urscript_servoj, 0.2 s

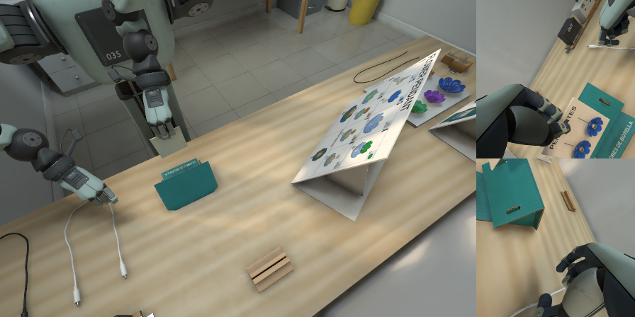R joints 132 18 -17 141 -36 29 -69, 367 -206 81, 0 0 -100, 85 53 0, 22, tips 13 16 91, 14 64 91, 6 36 62, -8 34 56. L joints 137 -5 69 141 63 16 40, 329 -8 177, 1 1 -100, -97 25 0, 0, tips 13 -37 104, 17 -46 105, 4 -43 104, -10 -40 102. Torso joints 741. Base. Camera 764 -5 608, -52 24 -82, 47 88 -5
servoj([2.3066, 0.3120, -0.2880, 2.4529, -0.6216, 0.5056, -1.1981]) # right
rq_move(186) # right
set_thumb([0.013, 0.016, 0.091]) # right
set_index([0.014, 0.064, 0.091]) # right
set_middle([0.006, 0.036, 0.062]) # right
set_ring([-0.008, 0.034, 0.056]) # right
servoj([2.3947, -0.0948, 1.2122, 2.4675, 1.0975, 0.2818, 0.6985]) # left
rq_move(255) # left
set_thumb([0.013, -0.037, 0.104]) # left
set_index([0.017, -0.046, 0.105]) # left
set_middle([0.004, -0.043, 0.104]) # left
set_ring([-0.010, -0.040, 0.102]) # left
set_torso([0.741])
set_base([0.000, 0.000, 0.0000])

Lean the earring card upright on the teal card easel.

servoj([2.3056, 0.3099, -0.2859, 2.4514, -0.6205, 0.5064, -1.1949]) # right
set_thumb([0.013, 0.015, 0.090]) # right
set_ring([-0.008, 0.034, 0.055]) # right
servoj([2.3475, -0.1645, 1.1659, 2.4631, 1.0986, 0.3518, 0.7526]) # left
set_thumb([0.015, -0.068, 0.085]) # left
set_index([0.016, -0.025, 0.094]) # left
set_middle([0.004, -0.037, 0.101]) # left
set_ring([-0.010, -0.036, 0.099]) # left
set_base([0.000, 0.000, 0.0005])
